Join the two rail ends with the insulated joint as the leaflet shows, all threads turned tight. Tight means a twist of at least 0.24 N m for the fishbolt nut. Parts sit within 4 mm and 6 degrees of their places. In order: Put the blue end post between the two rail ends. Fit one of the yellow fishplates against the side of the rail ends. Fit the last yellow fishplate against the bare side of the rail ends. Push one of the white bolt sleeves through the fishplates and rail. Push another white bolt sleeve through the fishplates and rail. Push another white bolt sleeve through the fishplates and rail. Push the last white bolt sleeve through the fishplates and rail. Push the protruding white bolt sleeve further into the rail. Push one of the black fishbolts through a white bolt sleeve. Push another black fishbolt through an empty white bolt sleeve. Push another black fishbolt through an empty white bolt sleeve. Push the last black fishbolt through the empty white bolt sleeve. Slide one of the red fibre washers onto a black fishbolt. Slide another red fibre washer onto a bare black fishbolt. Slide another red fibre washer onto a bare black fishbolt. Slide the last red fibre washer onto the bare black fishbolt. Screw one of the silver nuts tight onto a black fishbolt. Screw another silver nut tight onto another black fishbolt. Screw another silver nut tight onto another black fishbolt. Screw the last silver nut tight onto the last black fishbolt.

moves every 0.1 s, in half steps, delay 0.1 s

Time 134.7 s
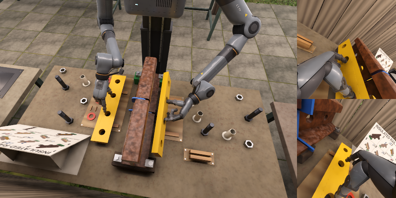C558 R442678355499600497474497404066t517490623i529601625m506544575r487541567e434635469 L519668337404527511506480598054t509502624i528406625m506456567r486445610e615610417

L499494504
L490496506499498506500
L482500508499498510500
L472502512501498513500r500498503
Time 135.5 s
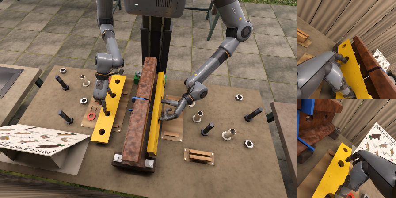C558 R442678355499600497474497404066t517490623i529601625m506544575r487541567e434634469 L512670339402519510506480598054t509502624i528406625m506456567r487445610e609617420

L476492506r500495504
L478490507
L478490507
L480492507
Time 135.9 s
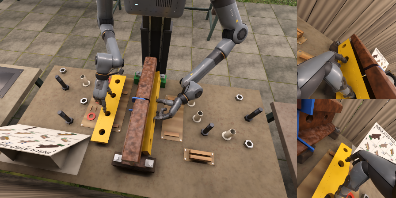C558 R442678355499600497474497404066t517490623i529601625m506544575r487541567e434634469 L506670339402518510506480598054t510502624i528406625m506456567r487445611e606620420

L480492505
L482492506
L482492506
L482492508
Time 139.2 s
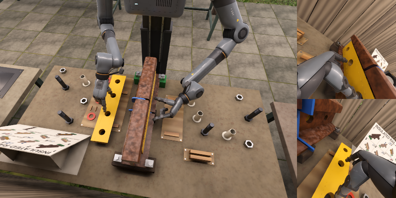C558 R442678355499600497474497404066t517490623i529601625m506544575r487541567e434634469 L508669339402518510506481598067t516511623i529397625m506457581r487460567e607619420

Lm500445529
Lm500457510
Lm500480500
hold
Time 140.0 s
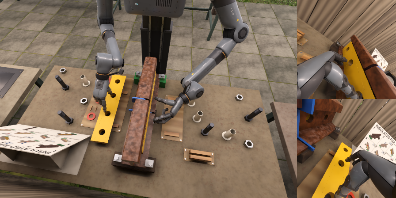C558 R443679356499600497474497404066t517490623i529601625m506544575r487541567e434634469 L509670340402519510506482598094t516508623i529397624m506398624r487460567e608619420

R507538506 L557494527474502479500i499511500m500512500
R503534503 L579494539468500471500i499512500m500512500
R500526502 L593494547467496467500t500510498i499512500m500511500
R500514502 L603496551474490463500t500506499i500502500m500502500r500500499
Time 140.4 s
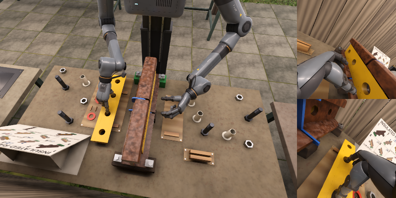C558 R444687357499600498474498404066t517490623i529601625m506544575r487541567e436635470 L523669346408538503505502600065t517497625i527414625m506415625r487460567e616613436

L605498551481486462500t501490501i500507500m500507499r500500497
R500500500502500500500 L605502551491480463500t500495500i500503500m500502500r500500499
L605506551501472463500t500492499r500500501
L599508548511466466500t500497498
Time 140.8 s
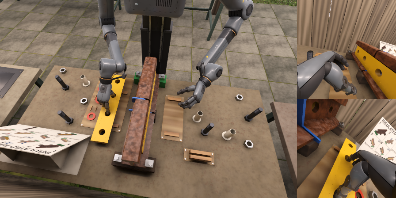C558 R444688357498600498474498403066t517490623i529601625m506544575r487541567e436635469 L546670356423562488495513599058t517495625i526421625m506421624r487460565e618606461

L591512546518462470500t500493499r500500501
L579512539520464476500t500497500i500501500m500501500
L564510531519468480500t500487499i499507499m500507498r500500498
L545508520514476485500t500498500i500501500m500500501r500500499
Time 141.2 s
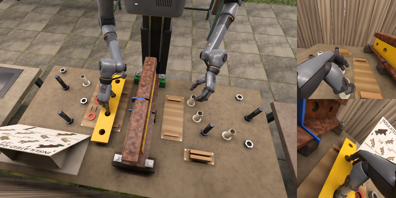C558 R444688357498600499474498403066t517490623i529601625m506544575r487541567e436635469 L565672365442579479472504596053t517490624i526421625m506421625r487460567e612601477

L526506511508484492500t500495500i500501500m500501500
L511502505505492497500t500501500i500496500m500496501r500500501
L504500501
Li500498500
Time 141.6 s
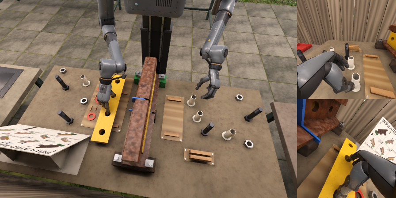C558 R444688357498600499474498403066t517490623i529601625m506544575r487541567e436635469 L571673367448583479463501593046t517485624i526423625m506423625r487460566e610601480

hold
Rt500504501i500498500
Rt500506501i500496500
Rt500507501i500499500
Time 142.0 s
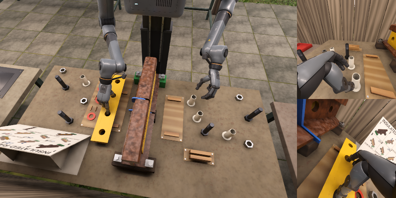C558 R444688357498600498474498403062t517493624i528599626m506544575r487541567e436635469 L571673367448583479462500593048t517485623i526421625m506421625r487460567e610601479

Rt500505500i500503499
Rt500511502i499492502m500500499r500500499
Rt500524503i498478503m500500497r500500497
Rt501534501i497465501
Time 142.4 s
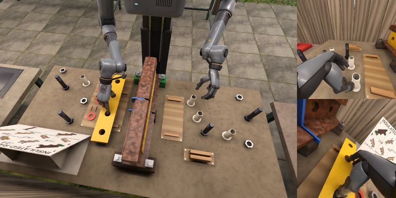C558 R444688357498600498474498404057t516497624i528598626m506544574r487541566e436635469 L571673367448583479463500593048t517485623i526421625m506421625r487460567e610601479

Rm500500497r500500497
Rt502533500m500500497r500500497
Rm500500497r500500497
Rm500500497r500500497
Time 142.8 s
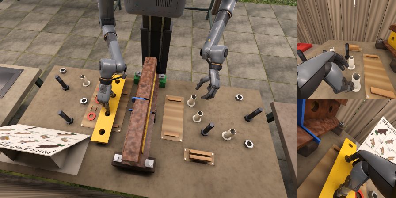C558 R444688357499600499473499404055t516498624i528596626m506544570r487541562e436635469 L571673367448583479462500593048t517485623i526421625m506421625r487460567e610601479

Rt504533501r500498503
Rm500500498r500500507
hold
Rr500501507
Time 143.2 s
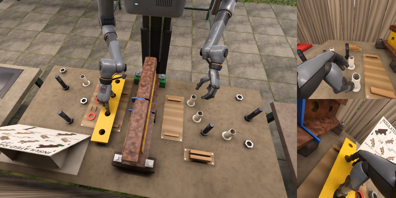C558 R444688357499600499473499404056t516498624i528595626m506544567r487540566e436635469 L571673367448583479462500593048t517485623i526421625m506421625r487460567e610601479

Rr500501507
Rt503533500r500502507
Rr500502507
Rr500503507
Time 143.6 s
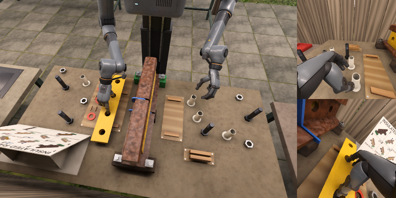C558 R444688357499600499474499404056t516498624i528595626m506544567r487541574e436635469 L571673367448583479462500593048t517485623i526421625m506421625r487460567e610601479

Rr500503507
Rr500504507
hold
hold
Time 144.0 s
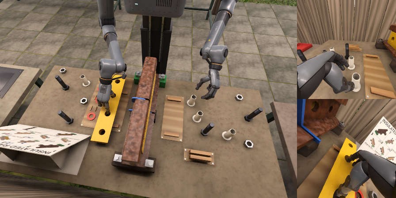C558 R444688357498600499474499404056t516498624i528595626m506544567r487545583e436635469 L571673367448583479463500593048t517485623i526421625m506421625r487460567e610601479

Rr501494500
Rr500503506
Rr500504507
Rr500506507
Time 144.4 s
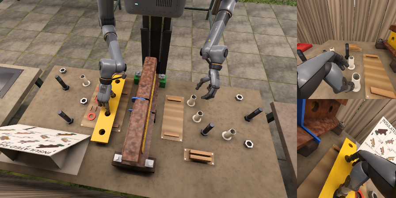C558 R444688357498600499474499404055t516498624i528596626m506544567r487546589e436635469 L571673367448583479463500593048t517485623i526421625m506421625r487460567e610601479

Rr500503505
Rr500502504
Rr500501504
Rr500501504
hold
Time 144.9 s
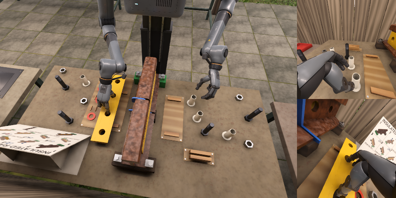C558 R444688357498600499474499404055t516498624i528596626m506544567r487550596e436635469 L571673367448583479463500593048t517485623i526421625m506421625r487460567e610601479

hold
Rr500496502
Rr500501504
Rr500502504
Rr500504505
hold
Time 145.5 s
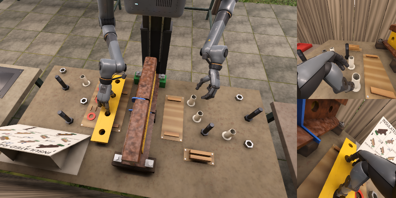C558 R444688357498600499474499404055t516498624i528596626m506544567r487551601e436635469 L571673367448583479463500593048t517485623i526421625m506421625r487460567e610601479

Rr500502504
Rr500502504
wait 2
R500490502
R500480500
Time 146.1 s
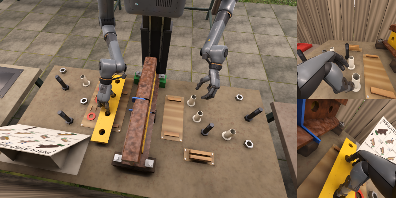C558 R444688357498600499474499404055t516498624i528596626m506544567r487554608e436635469 L571673367448583479463500593048t517485623i526421625m506421625r487460567e610601479

R500466498497500497500
R505452495496500491500
R510450492494502482500
R513450491495502472500
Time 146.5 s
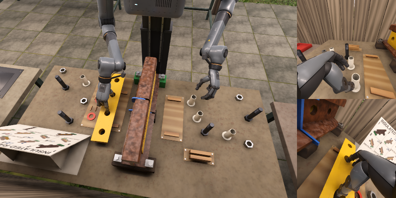C558 R444685357501600499473499404055t515498624i528595626m506544567r487554608e436635470 L570673367448583479463500593048t517485623i526421625m506421625r487460567e610601479

R513460489495504464500
R514468487494504459500
R513474489494504457500
R515474489494504457500e486498498
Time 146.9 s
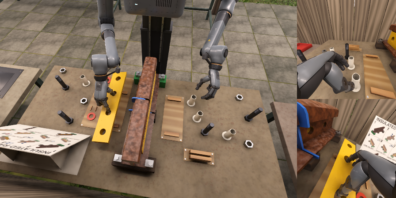C558 R448679354526597495471503404055t514498624i528595626m506544567r487554608e435634470 L571673367448583479463500593048t517485623i526421625m506421625r487460567e610601479

R515472489494504457500e486498498
R517474490494504457500e490498499
R518478492494504457500r500502503e492498500
R520500493496502458500
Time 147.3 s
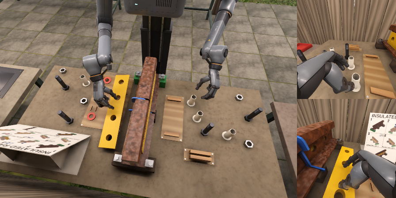C558 R452673351554583490470508405018t517522625i525569628m506544567r487554608e433634469 L571673367448583479463500593048t517485623i526421625m506421625r487460567e610601479

R521500489496502458500r500502503
R521494489494502457500r500502503
R523490491494502457500r500502503
R523490491494502457500r500502503
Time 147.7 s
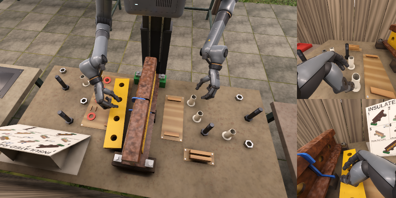C558 R458671349577562486472514405007t519531624i525564627m506544567r486556611e432634469 L571673367448583479462500593048t517485623i526421625m506421625r487460567e610601479

R523490489494502457500r500503503
R523492489496502460500r500503503
R518496492497500470500r500503503
R514498495497500479500r500503503
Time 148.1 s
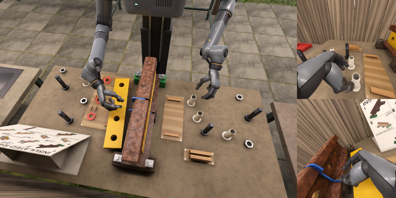C558 R463668346592535483475518405007t519531624i525564627m506544567r486560615e432635467 L571673367448583479462500593048t517485623i526421625m506421625r487460567e611601479

Rr500503503
Rr500503503
Rr500503503
hold
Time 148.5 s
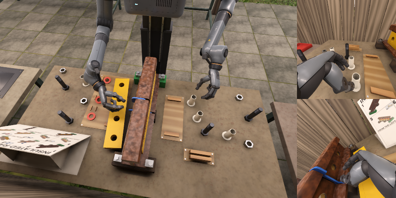C558 R465668346595526482477519405007t519531624i525564627m506544567r486565621e433635466 L571673367448583479463500593048t517485623i526421625m506421625r487460567e611601479

R500500500t498501499i500497498m500499507r501486490
R498498493500498508500t498495499i500502498r502472459
R493494486501498519500t498490499i501509498m500501506r501478451
R490492475502496533500t499484500i501515500m500501503
R486490467504494550500t500482500i502518500r500501482
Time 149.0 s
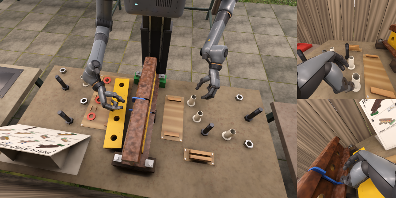C558 R465667344593532483477518404011t517527624i525565625m506543573r487539586e432635464 L571673367448583479463500593048t517485623i526421625m506421625r487460567e611601479

R483494469505492563500t500481500i502518500r500500493e487500464
R484496475503492571500t500481500i502518500r500500496e495500464
R486504488504492573500t500483500i502517500
R489510501504492575500t500486500i501515500
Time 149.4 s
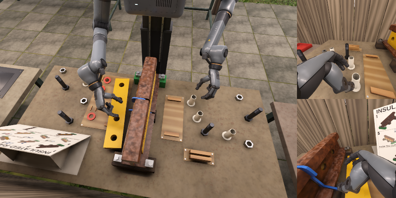C558 R460668338572569489476510403044t517505624i527587625m506544575r487540567e429635457 L571673367448583479463500593048t517485623i526421625m506421625r487460567e611601479

R491520518504490575500t500490499
R495528530504490573500
R496532538504492565500i500501500
R500530541503494554500
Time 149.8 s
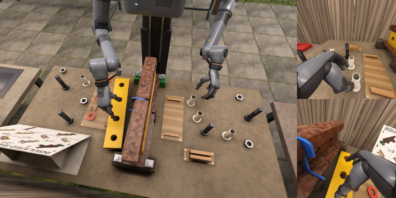C558 R457673343520598496481500402066t517490623i529602625m506544575r487540567e429635456 L571673367448583479462500593048t517485623i526421625m506421625r487460567e610601479

R499524535502496540500
R500516523502496525500
R499508510501498513500
hold
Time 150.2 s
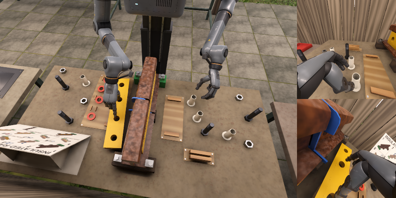C558 R456677349496600497484496401067t517490623i529603625m506544575r487540567e430635458 L571673367448583479463500593048t517485623i526421625m506421625r487460567e610601479

hold
R500508500500500498500
R498518501499500496500
R498528501500500494500
